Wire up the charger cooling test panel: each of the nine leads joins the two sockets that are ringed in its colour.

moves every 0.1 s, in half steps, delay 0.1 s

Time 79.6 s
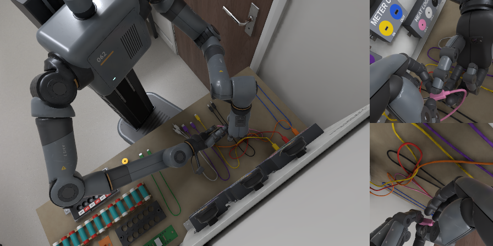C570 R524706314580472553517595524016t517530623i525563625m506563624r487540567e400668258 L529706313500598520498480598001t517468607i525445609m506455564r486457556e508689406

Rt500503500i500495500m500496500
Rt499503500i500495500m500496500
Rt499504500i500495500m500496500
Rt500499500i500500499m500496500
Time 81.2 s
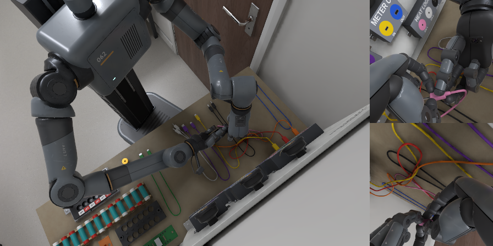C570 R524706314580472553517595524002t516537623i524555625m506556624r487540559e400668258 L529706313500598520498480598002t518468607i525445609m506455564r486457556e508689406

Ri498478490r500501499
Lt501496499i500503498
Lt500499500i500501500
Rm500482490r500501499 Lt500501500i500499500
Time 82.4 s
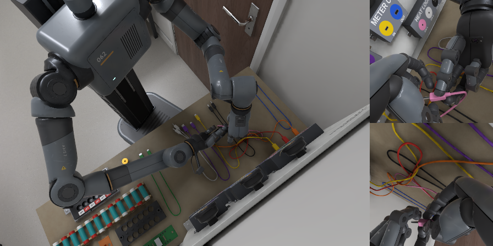C570 R524706314580472553517595524001t515537623i524555625m506556625r487542557e400668258 L529706313500598520498480598013t517476607i526435609m506457570r487459562e508689406

L500498500i500499500r500500504
L500492500
L499476496m500500501
L498462491
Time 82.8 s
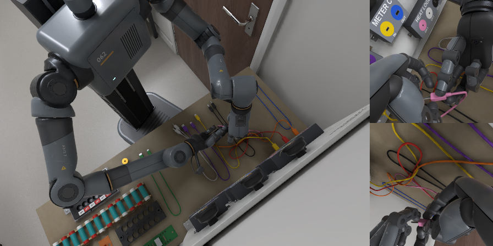C570 R524706314580472553517595524001t515537623i524555625m506556625r487542557e400668258 L529705313500598520498480598012t517474608i526434609m506456574r487460566e509689406

L500462490
L501472494
L500486497
L500496500
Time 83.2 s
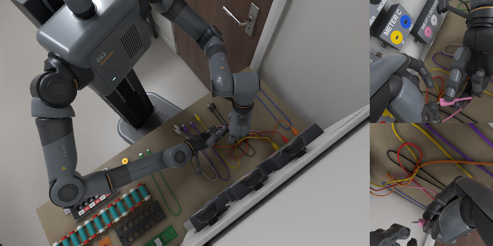C570 R524706314580472553517595524001t515537623i524555625m506556625r487542557e400668258 L529698311500598520498480598012t517473608i526434609m506457575r487460566e511686403

hold
hold
L500506503
L499512506
L499522508
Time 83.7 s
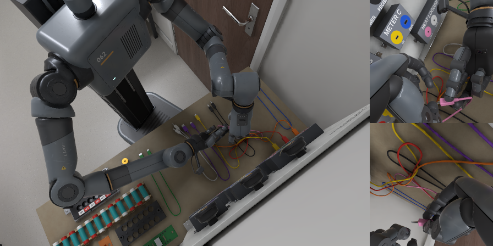C570 R524706314580472553517595524001t515537623i524555625m506556625r487542557e400668258 L529699312500598520498480598012t517473608i526434609m506457575r487460566e511686403

L497528510
L497528510
L499524508
L501516504
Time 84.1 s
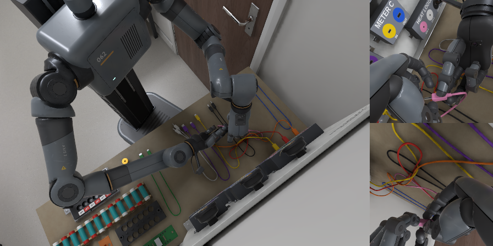C570 R524706314580472553517595524001t515537623i524555625m506556625r487542557e400668258 L529705314500598520498480598012t517473608i526434609m506457575r487460566e509688406

L501508502
hold
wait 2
Lt500495500i500505500
hold
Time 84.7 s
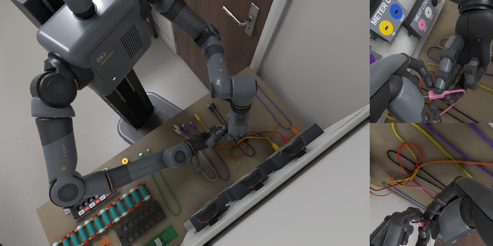C570 R524706314580472553517595524001t515537623i524555625m506556625r487542557e400668258 L529706314500598520498480598012t517473608i526434609m506457575r487460566e508689407

Li500505500
Li500505500
Li500505500
Lt500499500i500505500
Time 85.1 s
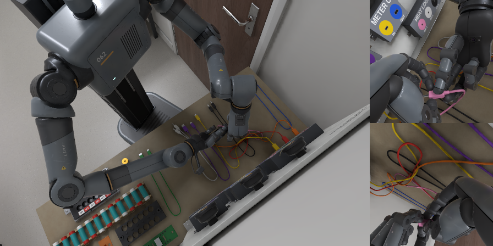C570 R524706314580472553517595524001t515537623i524555625m506556625r487542557e400668258 L529706314500598520498480598004t518468608i525440609m506457575r487460566e508689407

Lt500497500i500500499
Lt500496500i500499499
Lt500498498i499505497
Lt501495497i499510496m500500497r500500497
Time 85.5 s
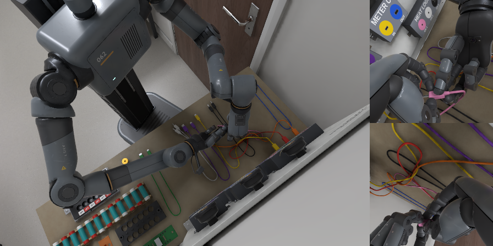C570 R524706314580472553517595524001t515537623i524555625m506556625r487542557e400668258 L529706314500598520498480598001t517467608i525441609m506457575r487460566e508689407

Lt501492495i499512494
Li499510495m500500497r500500497
Lt501490496i499510495m500500497r500500497
Lm500500497r500500497
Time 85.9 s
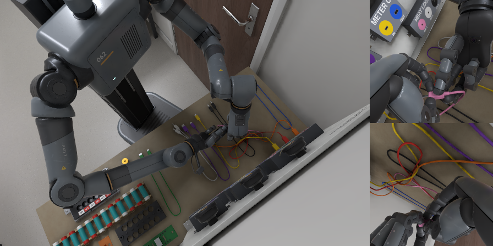C570 R524706315580472553517595524001t515537623i524555625m506556625r487542557e400668258 L529706314500598520498480598000t517466606i525444608m506457572r487460563e508689407

Lm500500497r500500497
Lt502491496m500500497r500500497
hold
Rt506532484i498481491m500484491 Lm500500497r500499498
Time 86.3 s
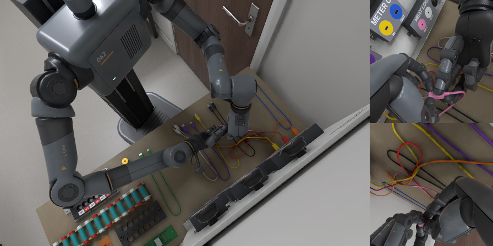C570 R524706314580472553517595524001t515537623i524555625m506556625r487542557e400668258 L529706314500598520498480598000t517466607i525444609m506456568r487460560e508689407

Rt504516494i499493496m500494496r500499504
Rt502497500i501508500m500506499r500497507
Rt502489501i501512500m500510500r500497507 Lm500499498r500499499
Rt501488501i501512500m500510500r500500506
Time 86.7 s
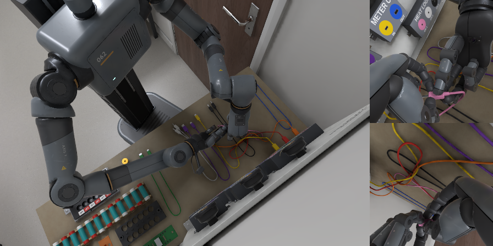C570 R524706314580472553517595524004t516537623i524557625m506558624r487540560e400668258 L529706314500598520498480598000t517466607i525444609m506456565r487459558e508689407

Rt500490501i501507500r500501504
Rt500497500i500502500m500502500
Ri500499500
hold
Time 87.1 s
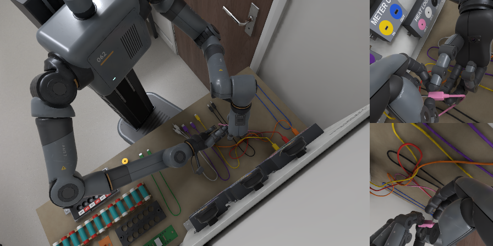C570 R524706314580472553517595524025t517526623i525568625m506568624r487540567e400668258 L529706314500598520498480598000t516466607i525445609m506455563r487458557e508689407

R497500500
R491502495
R480506488
R476508483
R479506486
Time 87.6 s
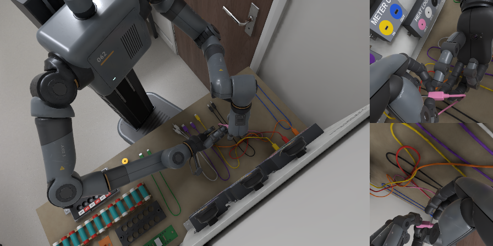C570 R522707313580472553517595524024t517526623i525567625m506567624r487540567e397668258 L529706314500598520498480598000t516466607i525445609m506455563r487458557e508689407

R487504493
R495502497
Lt504491496r500499499
hold
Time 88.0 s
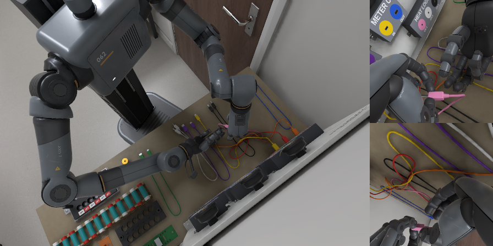C570 R519708311580472553517595524024t517526623i525567625m506567624r487540567e394668258 L529706314500598520498480598000t516466607i525445609m506455563r487458557e508689407

hold
hold
R496500498498506501500 L505500493498502504500
R488500492498512501500 L509502483496506511500
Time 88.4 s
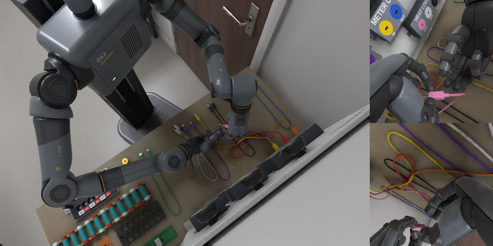C570 R519708311580472553517595524024t517526623i525567625m506567624r487540567e394668258 L529706314500598520498480598000t516466607i525445609m506455563r486457556e508689407

R476500483497526502500 L508504468495514522500
R466500476495538504500 L502506460492522529500
R462498471497542505500 L491506463494524528500
R465498472497540505500 L485506474495520522500
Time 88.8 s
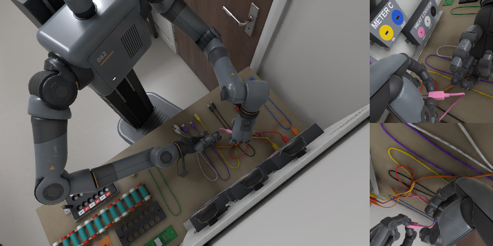C570 R514708307589475539519596519024t517526623i525567625m506567624r487540567e385670261 L530707308487598517511484598000t516466607i525445609m506455563r486457556e510687401

R474500480497530502500e456530532 L488504484498512514500
R485500491498518501500e471524525 L495502494499506506500
R495500497
R500500500500502500500
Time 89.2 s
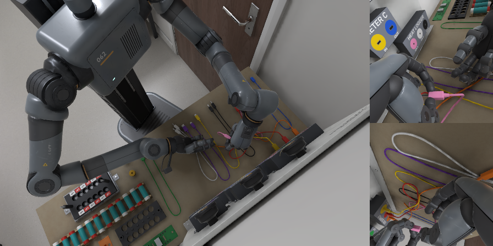C570 R509708301596478518520597512024t517526623i525567625m506567624r487540567e376675266 L527708304478596518523488597000t516466607i525445609m506455563r486457556e510684396

R500500500
hold
R501500502
R511500504
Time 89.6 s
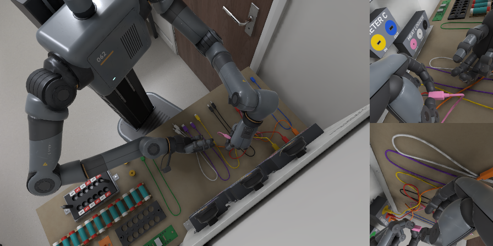C570 R509708301596478517520597512024t517526623i525567625m506567624r487540567e375675266 L527708304478596517523488597000t516466607i525445609m506455563r486457556e510685396

R523500507498500501500
R538500513
R552496517496500501500
R549496517
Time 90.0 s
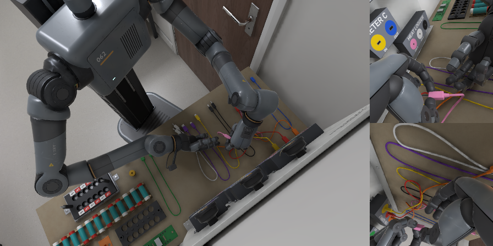C570 R515708303596479518520597511024t517526623i525567625m506567624r487540567e381676266 L527708304478596517523488597000t516466607i525445609m506455563r486457556e510685396

R541494516
R524494511
R515496506
hold
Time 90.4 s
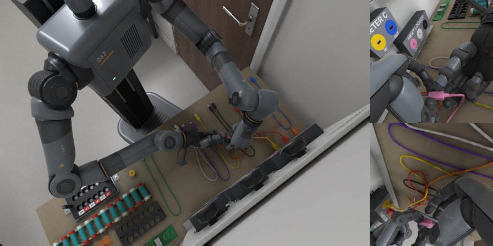C570 R523706306596479518519598510024t517526623i525567625m506567624r487540567e391678265 L527708304478596517523488597000t516466607i525445609m506455563r486457556e510685396

hold
Lt504490496
hold
Rt500502500i500496500m500498500
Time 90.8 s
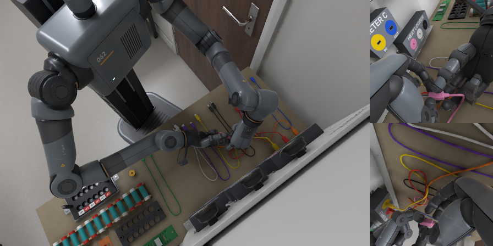C570 R523706306596479518519598510024t517526623i525567625m506567624r487540567e392678265 L527708304478596517523488597000t517466607i525445609m506455563r486457556e510685396

Rt500504500i499494500m500495500
Rt500504500i499494500
Rt500504500i499494500m500495500
Rt500503500i499494500m500495500
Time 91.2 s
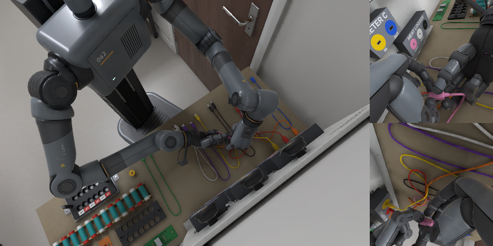C570 R523706306596479518519598510015t517530623i525561625m506563624r487540567e392678265 L527708304478596517523488597000t517466607i525444609m506455563r486457556e510685396

Rt500503500i499494499m500495500
Rt500504500i499493499m500495500
Rt500504500i500498499m500495500
Rt500499500m500495500
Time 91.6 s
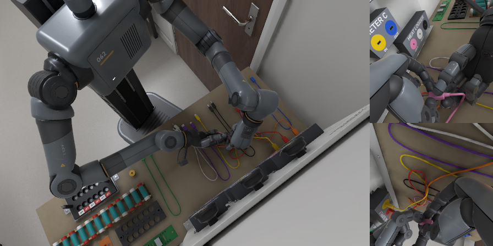C570 R523707306596479518519598510007t517533624i524556625m506557625r487540567e392678265 L527708304478596517523488597000t517466607i525445609m506455563r486457556e510685396

Rt500501500i500498500m500499500
Rt501515495i499491497m500494496r500500498
Rt503529488i499484493m500488492r500500497
Rt505538481i498479490m500483490
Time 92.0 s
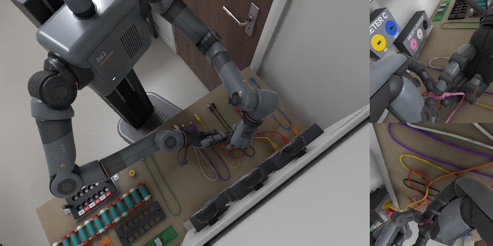C570 R523707306596479518519598510004t517534623i524555625m506555624r487540566e392678265 L527708304478596517523488597000t517466607i525444609m506455563r486457556e510684396

Rt505536482r500500497
Rr500500497
Rm500483490r500500497
Rt506536482i498479490m500482490r500500497
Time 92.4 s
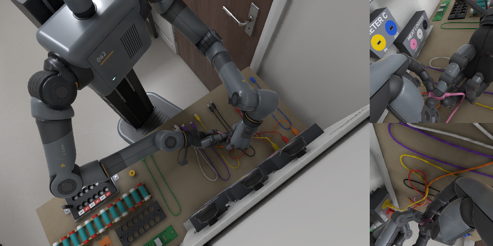C570 R523707306596479518519598510002t516536623i524555625m506555624r487540562e392678265 L527708304478596517523488597000t517466607i525444609m506455563r486457556e510685396

hold
Ri498478490r500501497
hold
hold
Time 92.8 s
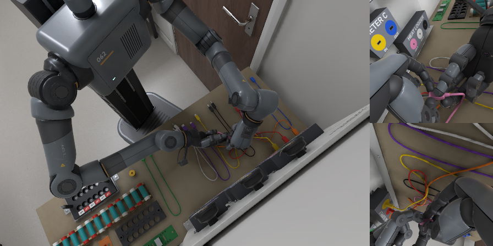C570 R523707306596479518519598510002t516536623i524555625m506555624r487541558e392678265 L527708304478596517523488597000t517466607i525444609m506455563r486457556e510685396

Rr500501499 Lt502495498i499505498
Lt499500500i500501500
Lt500501500i500499500
Lt500501500i500498500
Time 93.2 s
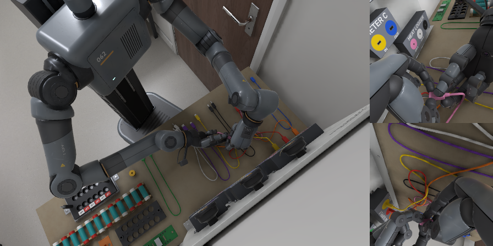C570 R523707306596479518519598510002t516536623i524555625m506555624r487542557e392678265 L527708304478596517523488597001t517467608i525444609m506455563r486457556e510684396

Lt500502500i500498500
Lt500502500i500497500
Lt501508501i501490499m500501504r500502504
Li501491500m500501507r500503506
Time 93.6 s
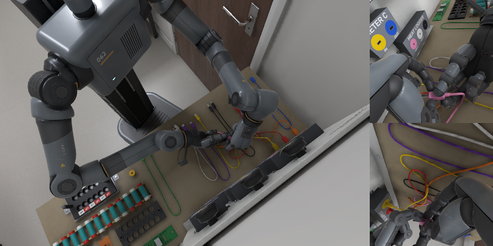C570 R523706306596479518519598510002t516536623i524555625m506555624r487542557e392678265 L527708304478596517523488597005t517470608i525441609m506455564r486457556e510685396

Lt501503500i501495500m500501508r500502507
Lt500499499m500500506r500501506
L500498500m500500504r500500504
L502496499m500499503r500500503
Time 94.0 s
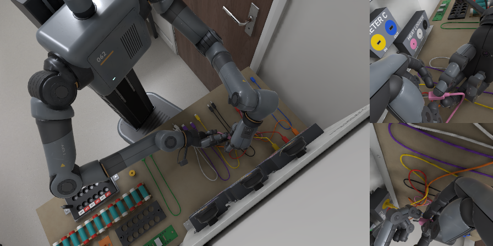C570 R523706306596479518519598510002t516536623i524555625m506555624r487542557e392678265 L527708304478596517523488597012t518474608i526434609m506457572r487460564e510685396

L503486498
L506470495
L508462494
L508466494
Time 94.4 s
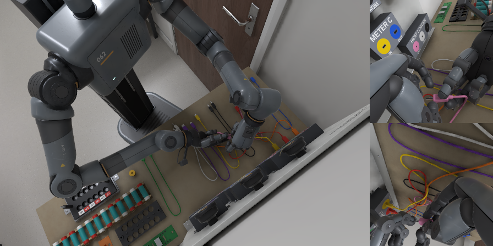C570 R523706306596479518519598510002t516536623i524555625m506555624r487542557e392678265 L528704303479596517523488597012t517473607i526434609m506456575r487460567e511683395

L505478496
hold
hold
hold
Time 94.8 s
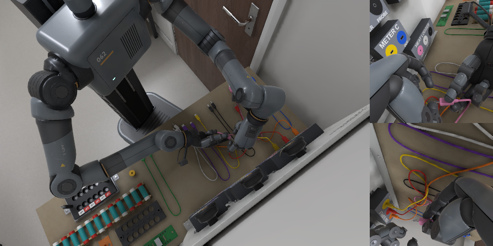C570 R523707306596479518519598510002t516536623i524555625m506555624r487542557e392678265 L529700302478596517523488597012t517473607i526434609m506456575r487460567e512681393

R491506489500504503500 L482496504499498493500
R482514474499508506500 L462488510499498483500
R465528449497518510500 L427478517500496467500
R452538426496526514500 L399474524498496456500
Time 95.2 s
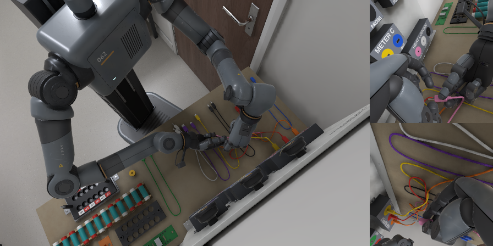C570 R521709302597482514517598509002t516536623i524555625m506555624r487542557e390677264 L524698304487598517520486597012t517473607i526434609m506456575r487460567e511683395

R449534413494530515500 L387484531492500458500
R452524408494530515500e461478495 L389502534487508467500
R461512409496526514500e469470489 L401532540482520484500
R470504411497524512500e480466485 L410558544479532496500
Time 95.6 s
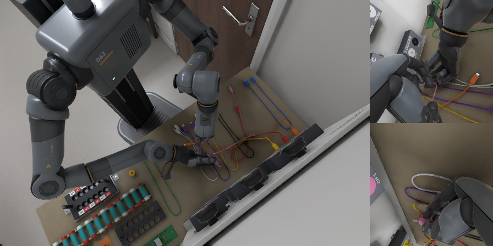C570 R510716282600493493507600502002t516536623i524555625m506555624r487542557e381673264 L501697310516598508519489598012t517473607i526434609m506456575r487460567e507690405

R483500424497520510500e492472486 L415570547478538502500
R494498441498512507500e500480490 L421574545478538505500
R503498462500506503500e505488493 L436572535481530505500
R507500479 L453568524485522504500
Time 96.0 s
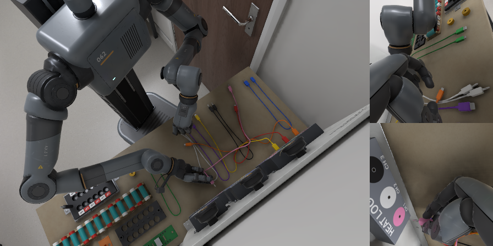C570 R507716267598499481501600500002t516536623i524555625m506555624r487542557e378667261 L483712319515598488544505590012t517473607i526434609m506456575r487460567e497697425

L476550511494512502500
L494532505498504501500
L500514500
L500504500
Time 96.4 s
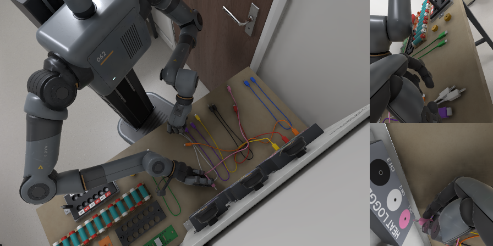C570 R508716265598499481501600501002t516536623i524555625m506555624r487542557e379667261 L479721321512598482550510586012t517473607i526434609m506456575r487460567e492698435

hold
hold
hold
hold
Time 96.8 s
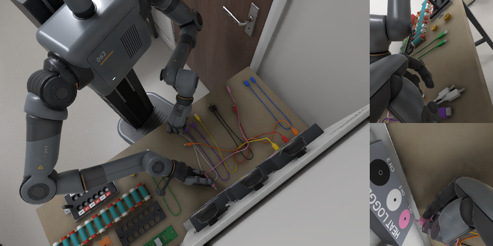C570 R508716265598499481501600501002t516536623i524555625m506555624r487542557e379667261 L479721321512598482550510586012t517473607i526434609m506456575r487460567e491698435

hold
hold
hold
hold
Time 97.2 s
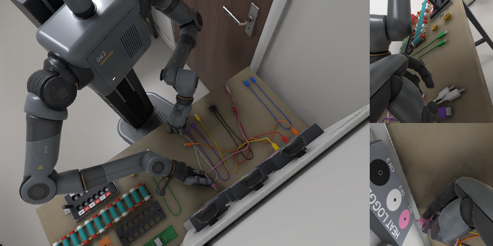C570 R508716265598499481501600501002t516536623i524555625m506555624r487542557e379667261 L479721321512598482550509586012t517473607i526434609m506456575r487460567e491698435

hold
hold
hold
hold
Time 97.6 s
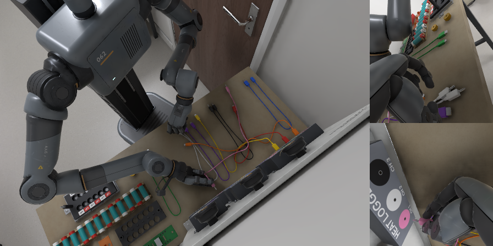C570 R508716265598499481501600501002t516536623i524555625m506555624r487542557e379667261 L479721321512598482550509586012t517473607i526434609m506456575r487460567e491698435

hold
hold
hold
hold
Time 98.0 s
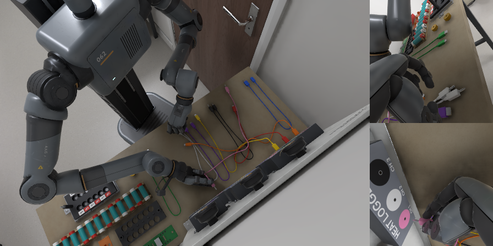C570 R508716265598499481501600501002t516536623i524555625m506555624r487542557e379667261 L479721321512598482550509586012t517473607i526434609m506456575r487460567e491698435

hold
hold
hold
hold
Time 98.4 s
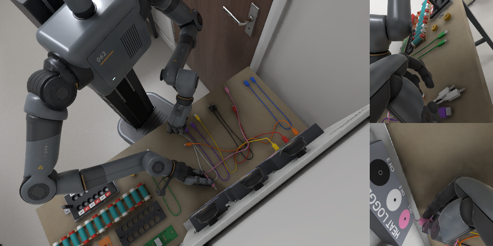C570 R508716265598499481501600501002t516536623i524555625m506555624r487542557e379667261 L479721321512598482550509586012t517473607i526434609m506456575r487460567e491698435

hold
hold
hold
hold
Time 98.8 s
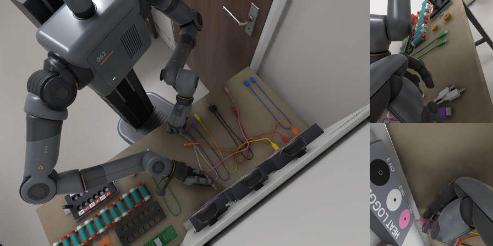C570 R508716265598499481501600501002t516536623i524555625m506555624r487542557e379667261 L479721321512598482550509586012t517473607i526434609m506456575r487460567e491698435

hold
R505498496 L487504510i500501500
R508498491501500502500 L475512517500498500500
R508498488 L467520523t500497499i500503499m500500499r500500499
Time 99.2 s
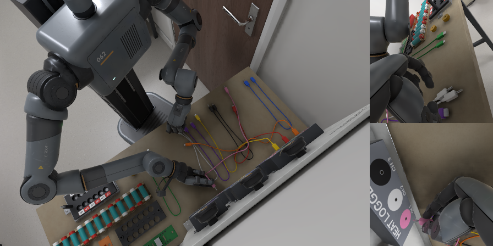C570 R508716265598499481501600501002t516536623i524555625m506555624r487542557e379667260 L477722322512598482550509586012t517473607i526434609m506456575r487460567e491698436

R509500485501500502500 L467526523500498500500t500498500i500502500m500501500r500500501
R509500485 L478530517i500502500r500499500
R510498487 L492530506t501495499i500505498m500500498r500500498
R508498488 L500526500t500501500i500501500m500499500r500501500
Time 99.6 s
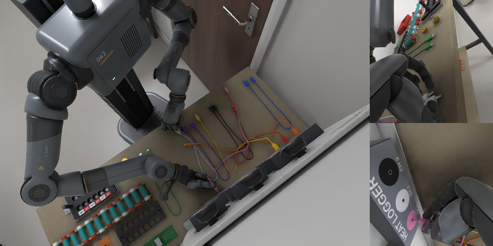C570 R510716262598500481500600502002t516536623i524555625m506555624r487542557e381665259 L471728326512598482549509587008t517471607i525437608m506457575r487459567e485698441

R507498489 L502518499t500497499i500503499m500500499r500500499e490506500
R505498491 L506510495t499501501i500498502m500500502r500500501e495506497
L511504491t500498500i500502500m500501500e504502492
L513502490t500501501i500498501m500500501
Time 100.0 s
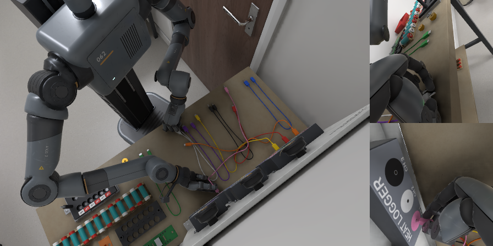C570 R511716260598501481500600502002t516536623i524555625m506555624r487542557e382665259 L472731326512598482549509587005t518469606i525439608m506456574r487460566e484699442

L509502493t500502502
L506502495
R503498498
L502504499t499502502
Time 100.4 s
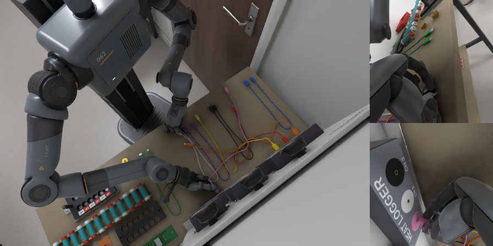C570 R511716260598501481500600502002t516536623i524555625m506555624r487542557e382665259 L474731325512598482549509587006t518469607i525438609m506456575r487460566e485699440

Lt499503502
hold
Lt498503501
hold
